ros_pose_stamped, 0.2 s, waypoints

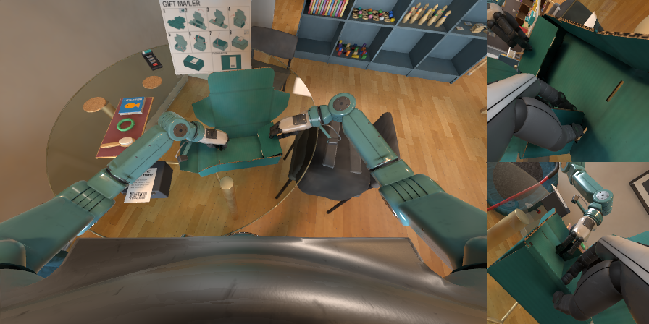R 513 -122 74, 21 35 -91, -15 94 32, 5, tips 16 34 122, 16 64 123, 7 44 72. L 510 96 20, 32 4 -95, -13 99 -1, 0, tips 18 -40 123, 25 -53 125, 3 -49 124. Base. Head 0 62. Camera 142 0 564, 47 0 -88, 0 -100 0
right_pose: {position: {x: 0.5131, y: -0.1223, z: 0.0741}, orientation: {x: -0.059, y: 0.977, z: 0.170, w: 0.117}}
right_gripper: {position: 0.0050}
right_thumb: {thumb_x: 0.0156, thumb_y: 0.0338, thumb_z: 0.1218}
right_index: {index_x: 0.0158, index_y: 0.0635, index_z: 0.1234}
right_middle: {middle_x: 0.0067, middle_y: 0.0439, middle_z: 0.0715}
left_pose: {position: {x: 0.5098, y: 0.0957, z: 0.0202}, orientation: {x: -0.067, y: 0.984, z: 0.008, w: 0.162}}
left_gripper: {position: 0.0000}
left_thumb: {thumb_x: 0.0184, thumb_y: -0.0400, thumb_z: 0.1230}
left_index: {index_x: 0.0249, index_y: -0.0529, index_z: 0.1246}
left_middle: {middle_x: 0.0032, middle_y: -0.0493, middle_z: 0.1240}
base: {forward: 0.0000, left: 0.0000, turn_left: 0.000}
head: {pan: -0.001, tilt: 1.080}

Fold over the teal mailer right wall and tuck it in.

right_pose: {position: {x: 0.5132, y: -0.1216, z: 0.0666}, orientation: {x: -0.065, y: 0.983, z: 0.127, w: 0.119}}
right_gripper: {position: 0.0000}
right_thumb: {thumb_x: 0.0166, thumb_y: 0.0418, thumb_z: 0.1208}
right_index: {index_x: 0.0168, index_y: 0.0555, index_z: 0.1224}
right_middle: {middle_x: 0.0067, middle_y: 0.0439, middle_z: 0.0685}
left_pose: {position: {x: 0.5102, y: 0.0984, z: 0.0103}, orientation: {x: -0.066, y: 0.985, z: 0.012, w: 0.157}}
left_thumb: {thumb_x: 0.0186, thumb_y: -0.0636, thumb_z: 0.1122}
left_index: {index_x: 0.0191, index_y: -0.0372, index_z: 0.1168}
left_middle: {middle_x: 0.0044, middle_y: -0.0421, middle_z: 0.1203}
base: {forward: 0.0000, left: 0.0001, turn_left: 0.000}
